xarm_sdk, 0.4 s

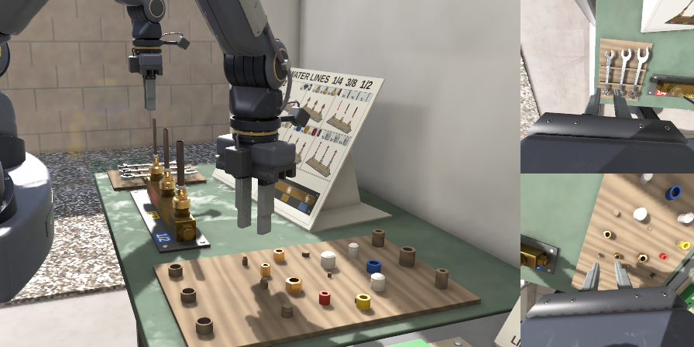R 449 -139 862, -1 0 -100, 46 -89 0, 28. L 409 492 950, 0 0 -100, 0 -100 0, 24. Base. Camera 195 -843 1131, 34 91 -26, 94 -35 1
right.set_servo_cartesian([448.9, -139.0, 861.7, -179.8, 0.4, 27.6])
right.set_gripper_position(215)
left.set_servo_cartesian([408.7, 492.0, 950.3, 179.9, 0.2, -0.1])
left.set_gripper_position(183)
base.move(0.0, 0.0, 0.0)

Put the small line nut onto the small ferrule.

right.set_servo_cartesian([458.3, -161.4, 827.4, -180.1, 0.2, 30.2])
left.set_servo_cartesian([408.8, 491.9, 950.3, 179.9, 0.2, -0.1])
base.move(0.0, -0.1, 0.0)
